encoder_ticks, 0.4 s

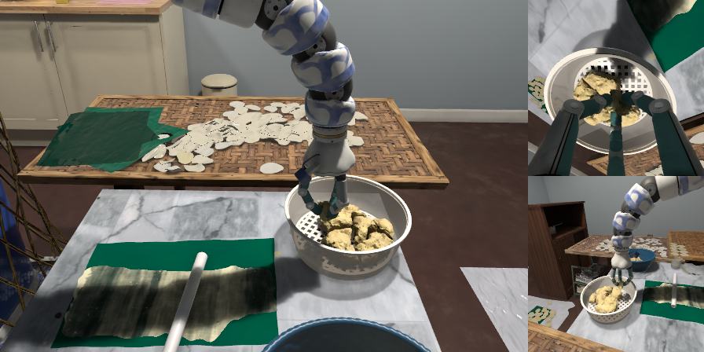R joints 40 25 -20 -2 -11 -22 -112, 873 -305 840, 7 0 -100, -42 91 -3, 17, tips 0 -15 147, 16 9 147, -15 9 147. Torso joints 709. Camera 759 -978 1308, -1 86 -51, 100 2 1
2501,2332,1818,2024,1926,1796,776,17,0,-15,147,16,9,147,-15,9,147,709

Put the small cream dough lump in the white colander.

2323,2309,1917,2057,1944,1789,740,14,0,-13,146,14,8,146,-13,8,146,709
